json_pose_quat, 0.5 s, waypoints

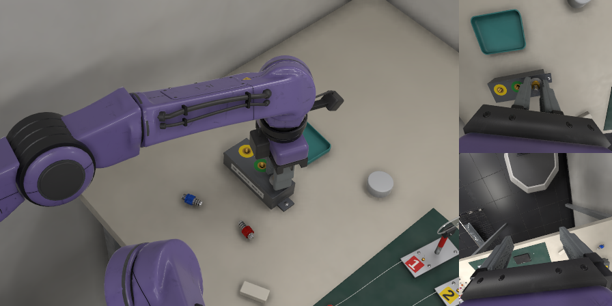R 357 -34 198, 0 0 -100, 0 100 0, 94. L 702 203 48, 5 -1 -100, -25 -97 -1, 22. Camera 220 -324 1021, 36 49 -79, 84 -55 4
{"right": {"position": [0.357, -0.034, 0.198], "rotation": [0.000, 0.000, -1.000, 0.000], "gripper": 0.094}, "left": {"position": [0.702, 0.203, 0.048], "rotation": [0.000, 0.992, -0.125, 0.025], "gripper": 0.022}}

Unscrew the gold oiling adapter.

{"left": {"rotation": [-0.002, 0.993, -0.116, 0.026], "gripper": 0.011}}
